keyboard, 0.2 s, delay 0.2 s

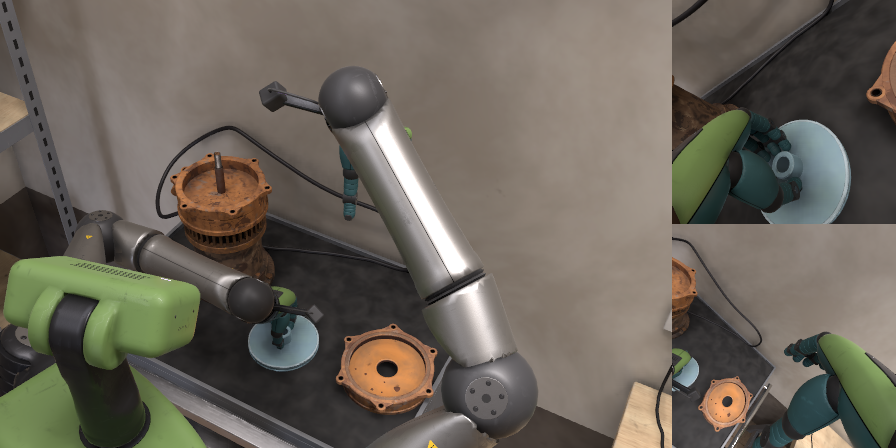R 41 629 795, 0 100 0, 32 0 95, 96, tips 15 -12 123, 21 106 124, 4 106 125, -13 107 122, -28 104 102. L -92 1097 931, 0 100 -1, -24 -1 -97, 35, tips 16 -24 124, 21 -73 125, 4 -76 125, -12 -74 122, -28 -76 109. Camera 1124, 0 66 75, 100 -1 0

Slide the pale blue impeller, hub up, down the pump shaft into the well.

L> x14 thumb 1 -14 -3 index 0 6 -1 middle 0 4 0 ring 0 2 0 little 0 2 0
